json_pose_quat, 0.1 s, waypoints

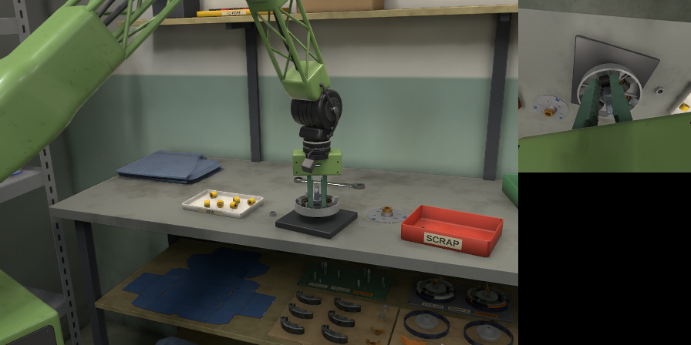R 874 -20 55, -1 0 -100, -62 78 0, 19. Base. Camera -60 -734 511, 69 66 -30, 68 -73 -4
{"arm": {"position": [0.874, -0.020, 0.055], "rotation": [0.003, 0.328, -0.945, 0.000], "gripper": 0.019}, "base": [0.000, 0.000, 0.000]}

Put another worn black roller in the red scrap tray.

{"arm": {"position": [0.874, -0.020, 0.051], "rotation": [0.005, 0.328, -0.945, -0.008]}}
